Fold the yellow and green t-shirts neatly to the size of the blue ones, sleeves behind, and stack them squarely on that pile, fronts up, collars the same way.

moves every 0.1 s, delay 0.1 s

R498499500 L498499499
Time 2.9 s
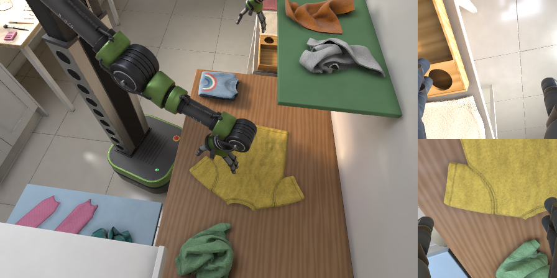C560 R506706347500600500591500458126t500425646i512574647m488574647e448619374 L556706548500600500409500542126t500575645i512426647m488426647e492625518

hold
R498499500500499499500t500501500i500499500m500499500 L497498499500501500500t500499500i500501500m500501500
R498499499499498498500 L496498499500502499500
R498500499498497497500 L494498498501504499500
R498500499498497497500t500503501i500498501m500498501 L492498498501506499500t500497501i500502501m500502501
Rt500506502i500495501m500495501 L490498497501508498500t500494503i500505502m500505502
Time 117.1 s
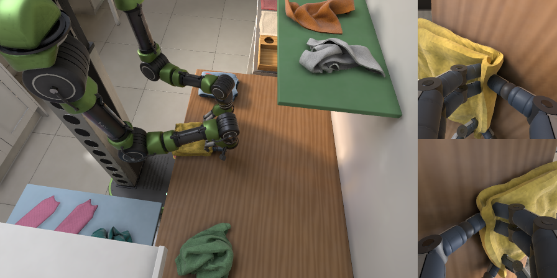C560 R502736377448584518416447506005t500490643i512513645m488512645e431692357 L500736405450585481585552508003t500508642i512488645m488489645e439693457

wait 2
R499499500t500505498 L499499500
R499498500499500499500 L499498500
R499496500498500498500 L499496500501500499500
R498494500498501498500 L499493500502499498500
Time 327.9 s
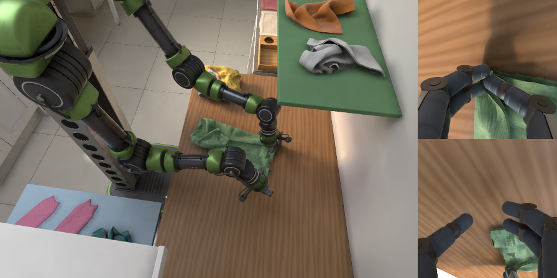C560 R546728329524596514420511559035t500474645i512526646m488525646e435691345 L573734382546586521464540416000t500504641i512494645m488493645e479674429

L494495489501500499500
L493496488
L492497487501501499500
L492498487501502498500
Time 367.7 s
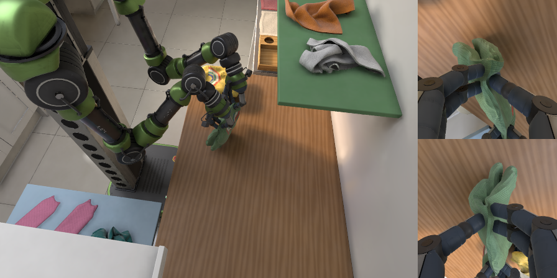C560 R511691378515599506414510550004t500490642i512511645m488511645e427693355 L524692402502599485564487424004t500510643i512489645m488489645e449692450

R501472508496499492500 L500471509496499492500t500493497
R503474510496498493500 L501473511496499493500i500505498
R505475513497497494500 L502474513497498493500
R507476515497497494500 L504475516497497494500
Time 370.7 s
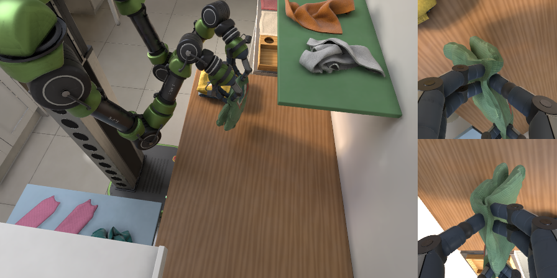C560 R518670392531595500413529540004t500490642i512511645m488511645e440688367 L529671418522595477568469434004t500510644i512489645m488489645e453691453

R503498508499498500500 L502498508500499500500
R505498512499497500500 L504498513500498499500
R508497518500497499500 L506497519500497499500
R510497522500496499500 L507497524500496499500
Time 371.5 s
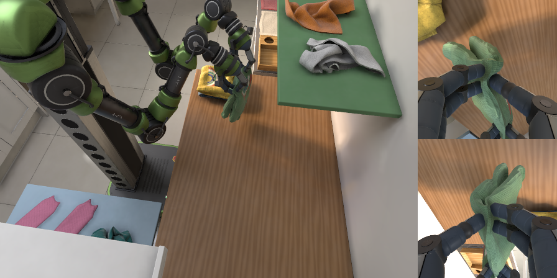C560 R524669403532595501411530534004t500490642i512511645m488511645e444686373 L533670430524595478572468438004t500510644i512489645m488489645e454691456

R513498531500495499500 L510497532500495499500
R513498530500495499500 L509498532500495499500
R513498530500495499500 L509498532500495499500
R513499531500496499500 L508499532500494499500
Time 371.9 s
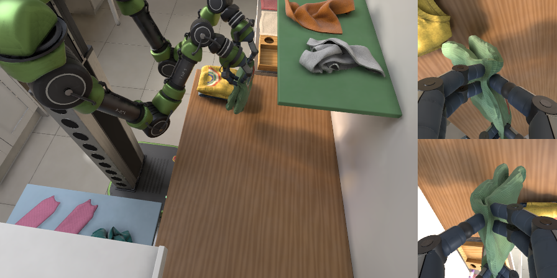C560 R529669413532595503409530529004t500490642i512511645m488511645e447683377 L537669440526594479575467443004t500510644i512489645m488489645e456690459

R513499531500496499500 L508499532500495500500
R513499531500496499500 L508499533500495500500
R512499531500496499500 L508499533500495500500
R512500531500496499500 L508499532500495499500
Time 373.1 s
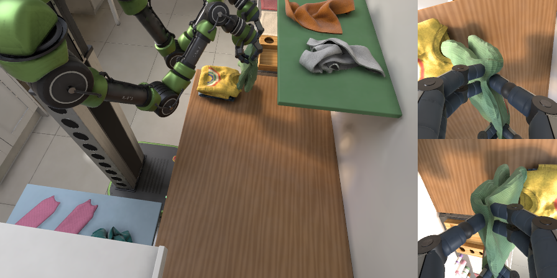C560 R541670444534594506407532517004t500490642i512511645m488511645e455672392 L546670472530594482583466456004t500510643i512489645m488489645e461688469

R504500515 L502500515500498500500
R503500509500499500500 L501500510
R501500504 L500500505500499500500
L500499502
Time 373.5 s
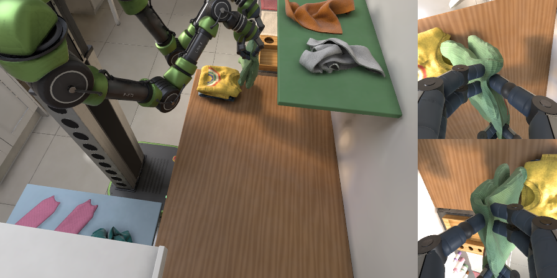C560 R543670449533594506407532516004t500490642i512511645m488511645e457670395 L547670477530594483584465458004t500510643i512489645m488489645e461687471

hold
hold
hold
hold
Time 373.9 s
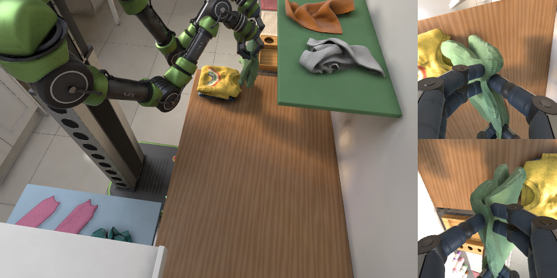C560 R543670449533594507407532515004t500490642i512511645m488511645e457669395 L547670477530594483584465458004t500510643i512489645m488489645e461687472

L498499499
L498498498
hold
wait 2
L499499499
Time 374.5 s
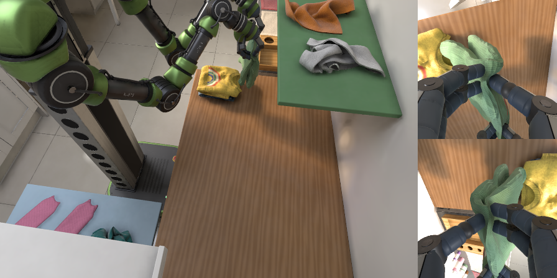C560 R543670449533594507407532515004t500490642i512511645m488511645e457669395 L547670477530594483584465458004t500510643i512489645m488489645e461687472

R499499498 L500499498
R500499497 L501499497 B499501501
R501499495 L502499495 B498502502
R502499494 L502499494 B497503502
R504499492 L504499492500501500500 B496503503
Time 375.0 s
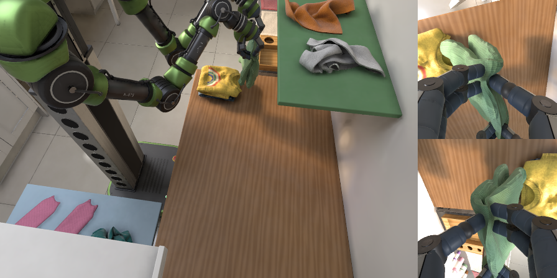C560 R543670450533594507406532515004t500490642i512511645m488511645e457669396 L547670477530594483584465458004t500510643i512489645m488489645e461687472

R505499489500501499500 L506499490 B495503504
R506499487 L507499487 B494504504
R507499485 L509499485500501500500 B493505505
R509499484500501500500 L510499484 B493506505
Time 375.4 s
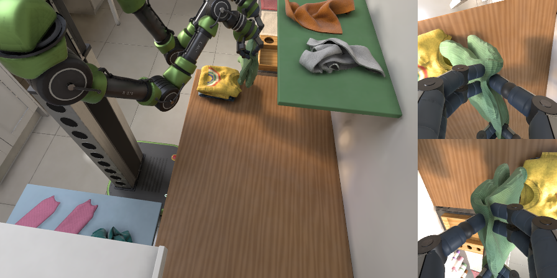C560 R542670450534594507407532515004t500490642i512511645m488511645e456670397 L547670478530594483584466458004t500510643i512489645m488489645e460687474

R510499483500502500500 L511499483500502499500 B492506506
R511499481 L513499481 B492506507
R512499479500502500500 L513498479500502499500 B491507507
R513499477 L514498477500502500500 B490508507
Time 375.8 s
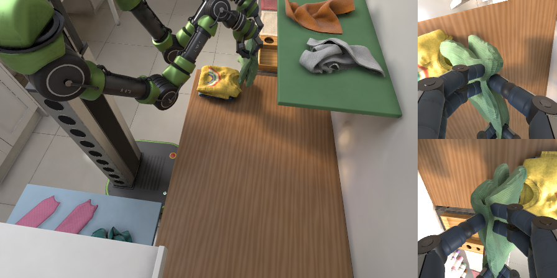C560 R542670451534594507407532514004t500490642i512511645m488511645e454670399 L546670478530594483584465459004t500510643i512489645m488489645e458686476

R514499476500502500500 L515499476500502500500 B489508508
R514499475500502499500 L516499476500502500500 B489508509
R515499474500503499500 L518499474500502500500 B489509509
R516499473 L519498473500502500500 B488509509
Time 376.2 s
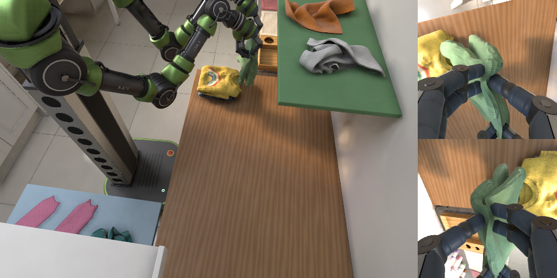C560 R542670451534594507406532514004t500490642i512511645m488511645e453671401 L545670479530594483584466459004t500510643i512489645m488489645e455685479

R517499472500502500500 L519499472500502500500 B488509509
R517498471500502500500 L519499471500503499500 B488510509
R517498470500503500500 L520498470500503499500 B487510510
R518499470500503500500 L520499470 B486510510
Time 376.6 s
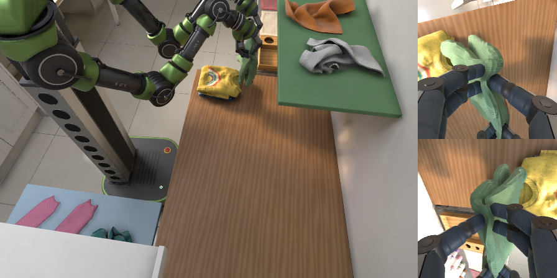C560 R542670452534594507406533514004t500490642i512511645m488511645e451671404 L546670479530594484584466459004t500510643i512489645m488489645e453683483

R517499470500503500500 L520499469500502500500 B487510510
R518499468500503499500 L521498469500503499500 B487510510
R519499468 L522499469500503500500 B487510511
R519499469500502500500 L522499469500503500500 B486510510
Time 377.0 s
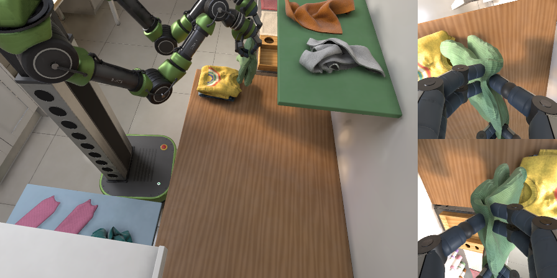C560 R541670452534594507406532514004t500490642i512511645m488511645e448671407 L545670480530594484585466459004t500510643i512489645m488489645e450681487

R519498469500503500500 L521498469 B486510510
R518499470500503500500 L520499469500503499500 B487510510
R517499470500503499500 L520498470 B487510510
R518499470 L521500470500503499500 B487510510
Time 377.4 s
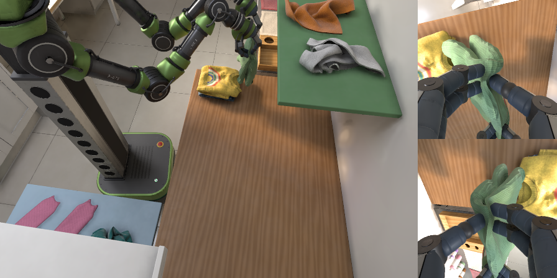C560 R541670452534594507406532514004t500490642i512511645m488511645e446671410 L545670480530594484585466459004t500510643i512489645m488489645e447679490

R518499470500502500500 L521499470 B488510510
R517499471500502500500 L519499471500502500500 B488509509
R517499472500503500500 L519499472500502500500 B488509509
R516499473 L518498473500503500500 B489509509
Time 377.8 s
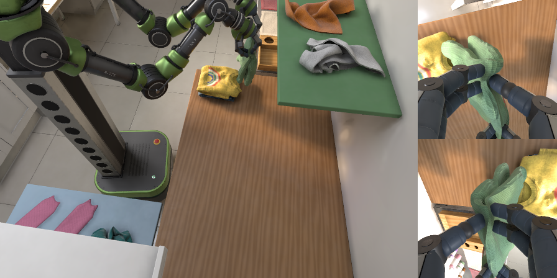C560 R541670453534594508406532513004t500490642i512511645m488511645e444671412 L545670480531594484585465459004t500510643i512489645m488489645e444676493

R515499474500503500500 L517498474 B490508508
R514499477 L517498477500502499500 B490507507
R514499477500502500500 L515499477500502500500 B490507507
R512499478500502499500 L514498478 B491507507
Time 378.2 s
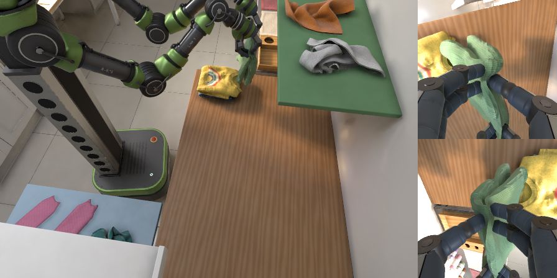C560 R541670452533594507406532514004t500490642i512511645m488511645e443670415 L545670480530594484585466459004t500510643i512489645m488489645e442673495

R511499480 L512499480500502500500 B492507507
R510499482 L512499482 B492506506
R510499484500501500500 L511499484 B493505505
R509499485 L510499485500501499500 B494504504
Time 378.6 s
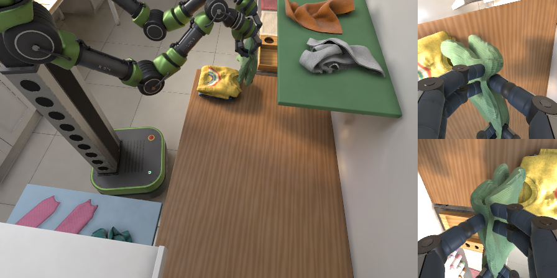C560 R541670453534594508406533513004t500490642i512511645m488511645e441670416 L545670480530594484585466459004t500510643i512489645m488489645e440670496

R507499486500501500500 L508499486500501499500 B495504504
R506499488500501500500 L507499488 B496504503
R505499490 L505499491500501500500 B497503503
R504499493500501500500 L504499493 B497502502
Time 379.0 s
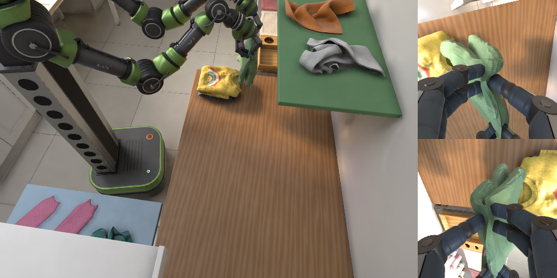C560 R541670452534594508406532513004t500490642i512511645m488511645e440669417 L545670479531594484585465459004t500510643i512489645m488489645e439668497

R502499495 L503499495
B499501501
R500499497
hold
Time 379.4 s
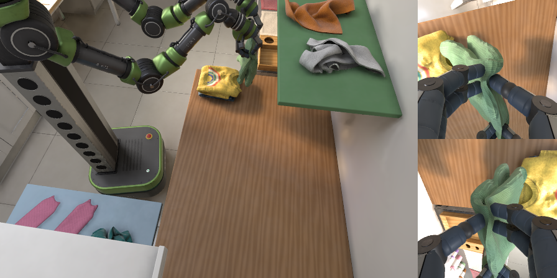C560 R542670452533594507406532514004t500490642i512511645m488511645e440669418 L546670479530594484585466459004t500510643i512489645m488489645e439667497

hold
hold
hold
hold
hold
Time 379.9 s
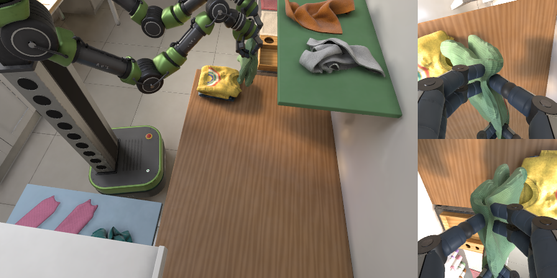C560 R542670452533594507406532514004t500490642i512511645m488511645e440669418 L546670479530594484585466459004t500510643i512489645m488489645e439667497

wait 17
R500499499 L500499499
R501500499500500499500 L501500499
R503501498 L504501498500500499500
R506503497500500498500 L506503498500500498500
R509505496500501498500 L509505497499500497500
R511507496500501497500 L511507496499500497500
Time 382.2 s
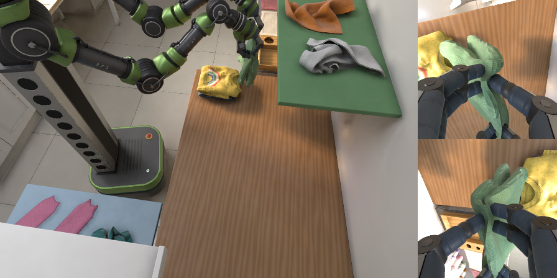C560 R543671451534594507407533514004t500490642i512511645m488511645e440669417 L547671479531594484584465459004t500510643i512489645m488489645e439666497

R513509495500501496500 L513509496499500497500
R513512495500501496500 L513512495499500496500
R512515495500501496500 L512515495499499496500
R511517496500501496500 L511517496499499496500
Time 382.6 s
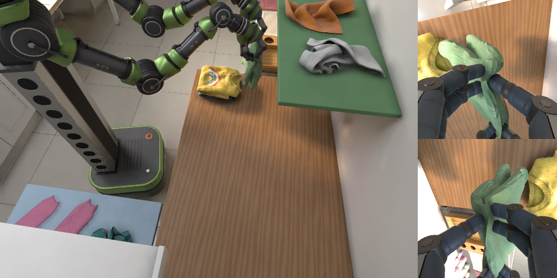C560 R547674450537592507408536515004t500490642i512511645m488511645e441669416 L551673478534592483583462460004t500510643i512489645m488489645e439666497

R509521496499500496500 L509521497
R507525497 L507524497499499497500
R505526497499500497500 L505526498
R503524497 L504525498499499497500
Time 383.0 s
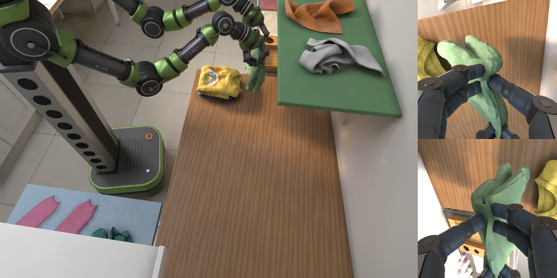C560 R551680449541591506409540515004t500490642i512511645m488511645e439671415 L555680476537591482582459461004t500510643i512489645m488489645e438667497

R500518498500500497500 L501519499
R495511499 L496513500500499498500
R487506501500500497500 L488506501500499498500
R480503503 L481502502500499497500
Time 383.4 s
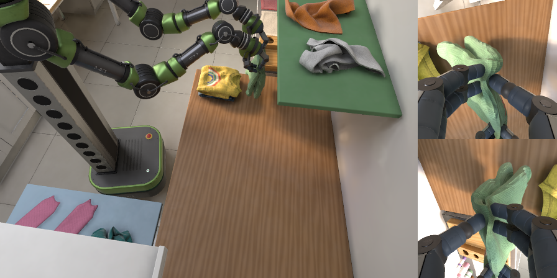C560 R552687448543590506410542515004t500490642i512511645m488511645e437673414 L556687476539590482582457462004t500510643i512489645m488489645e436669497

R473501504500500498500 L474501503
R470501504500500498500 L470501504500500498500
R470501503499500498500 L469501504499500498500
R471501503499500498500 L471502504499500498500
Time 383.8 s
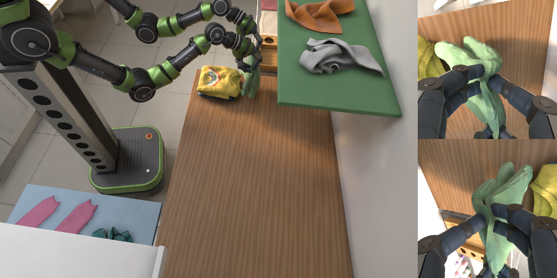C560 R545688449545589506412544515004t500490642i512511645m488511645e431677413 L549688477542589482581454462004t500510643i512489645m488489645e430675497

R473502503500500498500 L472502504499500498500
R474502503500500497500 L473502504500500498500
R474502503 L474502504500500498500
R474502503499500497500 L474501503500500497500
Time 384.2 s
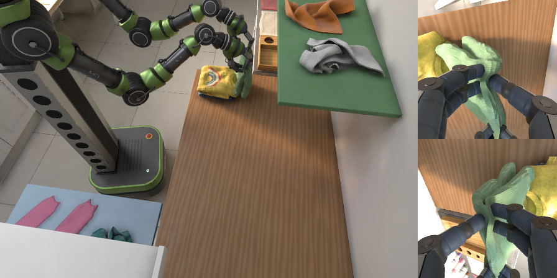C560 R536689451548588505413546515004t500490642i512511645m488511645e424681412 L540689478544588481579452463004t500510643i512489645m488489645e421680498

R474502503 L474502503
R474503503500500497500 L474503503500500497500
R475504503 L475504503
R476505503500500497500 L476505503499500497500
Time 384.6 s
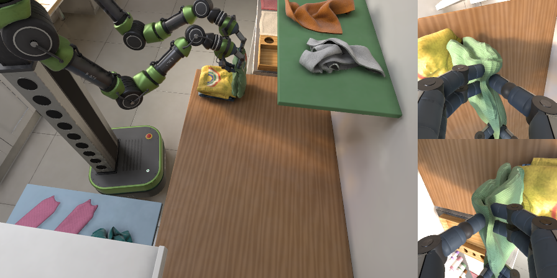C560 R528690452550586505414549514004t500490642i512511645m488511645e417685410 L532690479547586481578450463004t500510643i512489645m488489645e413685498

R477506503499500497500 L477506503499500497500
R477508503499500497500 L477508503499500497500
R479508502 L479508502
R482508502500500498500 L482508502500500498500
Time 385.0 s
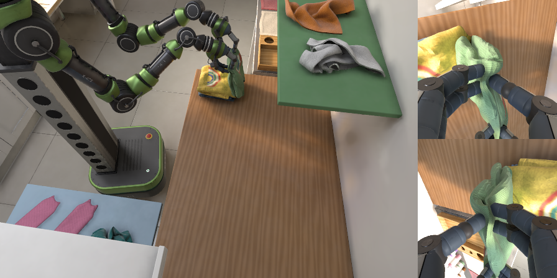C560 R521692453553585504416552514003t500490642i512511645m488510645e411688408 L525692480549585480576447463004t500510643i512489645m488489645e405688499

R486507501500500498500 L486506502500500498500
R488506501 L488506501500500498500
R491504501 L491504501
R494503500500500499500 L494503500
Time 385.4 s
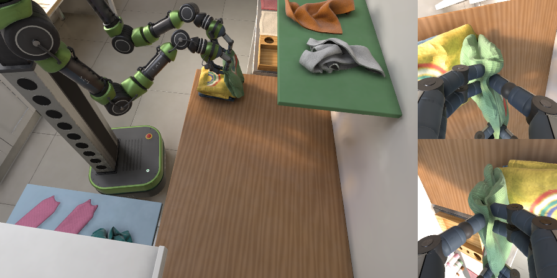C560 R516694454555584504417554514003t500490642i512511645m488510645e406689406 L520694481551584480575445463004t500510643i512490645m488489645e399690499

L496501500
R498500499
hold
hold
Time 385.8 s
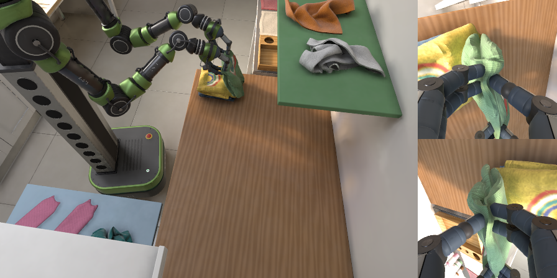C560 R515695454555583504417554514003t500490642i512511645m488510645e405690406 L519695481552583480575445463004t500510643i512490645m488489645e397691499

hold
hold
L499500500
L499500501
hold
hold
L499499500
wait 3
R497500500 L498500500500500499500
R495501500500500499500 L496500500
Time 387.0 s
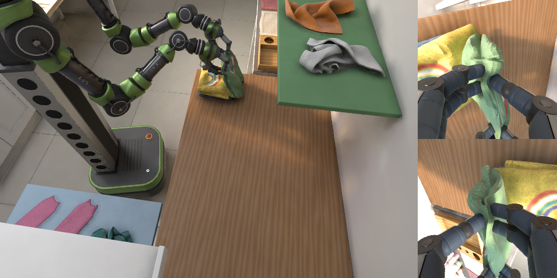C560 R515695454555583504417554514003t500490642i512511645m488510645e405690406 L519695482552583480575445463004t500510643i512490645m488489645e397691499

R492503501499500498500 L492502501500500498500
R488504501499500497500 L488503501500500497500
R485506502499500497500 L484506501500501496500
R482508502500500496500 L482508501499501496500
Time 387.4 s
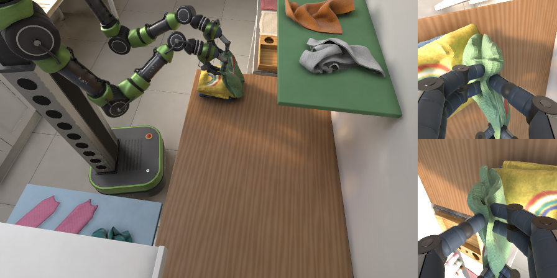C560 R513696454556582504418556514003t500490642i512511645m488510645e403690405 L517696482553582480574444463004t500510643i512490645m488489645e394692499

R481510502500500496500 L481510502499500496500
R480511503499500495500 L480511502499500496500
R481511503499499495500 L480511502499500495500
R481512502499499495500 L481511502499500495500
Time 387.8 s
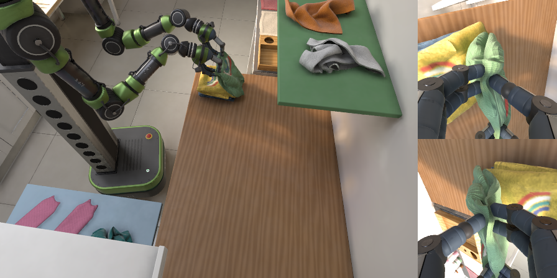C560 R508699455560580503420559514003t500490642i512511645m488510645e398692402 L512699483557580479571440463004t500510643i512490645m488489645e386693499

R481513502499500495500i500485494 L481512502499500495500
R481513502499500495500 L482513503500500495500
R482514502499500495500 L482514503500500495500
R483514502500500495500t500516492 L483515502499500495500
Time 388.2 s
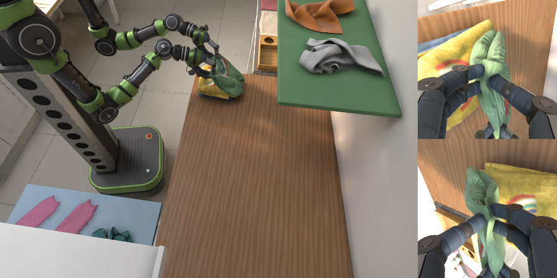C560 R502703456564577503424564513003t500490642i512511645m488510645e392693399 L506703483561576479568436464004t500510643i512490645m488489645e377694499

R483516502500500495500 L483515502499500495500
R484516502500500495500 L484516502499500495500
R485517501499500495500 L485517502499500495500
R486517501499500495500 L486517502499500495500
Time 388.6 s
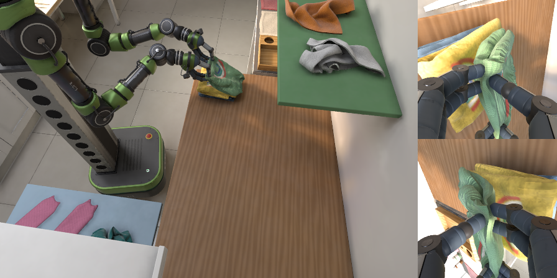C560 R497708457568573502427568512003t500490642i512510645m488510645e388694395 L501708484565573478564432464004t500510643i512490645m488489645e368694499

R488516501499500495500 L488516501499500495500
R490515501499500495500 L490514501500500495500
R493511501 L493511501
R495508500 L495508501500500498500
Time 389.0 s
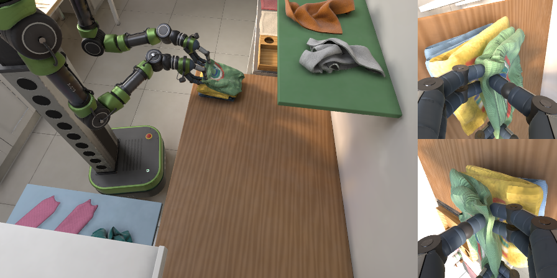C560 R493713457572569501431572512003t500490642i512510645m488510645e386694392 L497713485569569477560428465004t500510643i512490645m488489645e362693499

R497504500500500499500
hold
hold
hold
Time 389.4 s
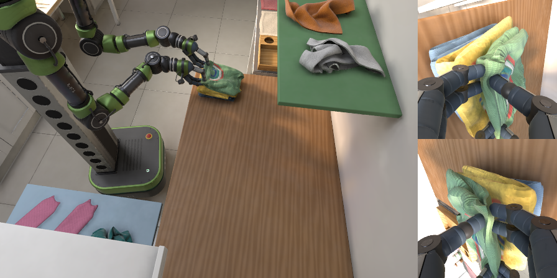C560 R492715457573568501432573511003t500490642i512510645m488510645e385694392 L496715485570568477559427465004t500510643i512490645m488489645e361693498

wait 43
R497501499500500499500 L498500500500500499500
R496502499500500498500 L496502500500499498500
R494504500500500497500 L494504500499499497500
R493505500500500497500 L493506500499500497500
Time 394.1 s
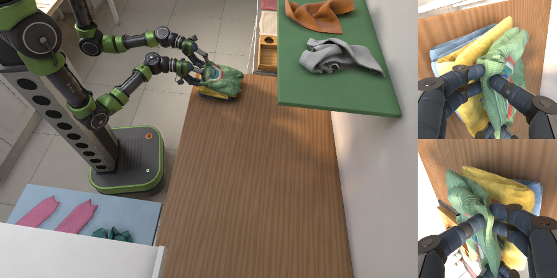C560 R492716457574567501433574511003t500490642i512510645m488510645e385694391 L496716485571567477558427465004t500510643i512490645m488489645e360693498

R492506501500500496500 L492507500499500496500
R492507501500500496500 L492507501500500496500
R492507501500500496500 L492507501500500496500
R492507500500500496500 L492507501500500496500
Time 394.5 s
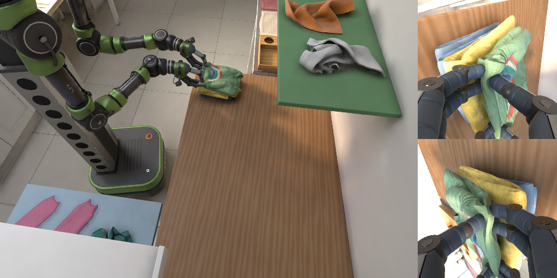C560 R490718458577564501436576511003t500490642i512510645m488510645e384694390 L494718485573564477555424466004t500510643i512490645m488489645e357693498

R493507500499500496500 L493506501499499497500
R494505500 L494505500
R496503500
L498501500500500499500
